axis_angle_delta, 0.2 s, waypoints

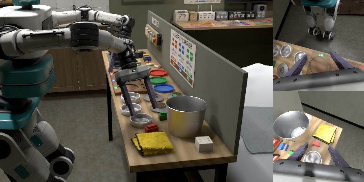R 528 -226 94, 29 -47 -83, -89 -46 -5, 90. L 417 211 111, -26 -33 -91, -48 86 -17, 104. Base. Camera 435 -1337 606, 5 93 -36, 100 -6 0

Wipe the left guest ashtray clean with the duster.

right position: 0.3 -2.8 -0.2; rotation: 0.80 0.37 -0.47 8.4
left position: 0.9 -1.9 -0.4; rotation: -0.45 0.55 0.71 8.5
base: 0.0 0.0 0.0
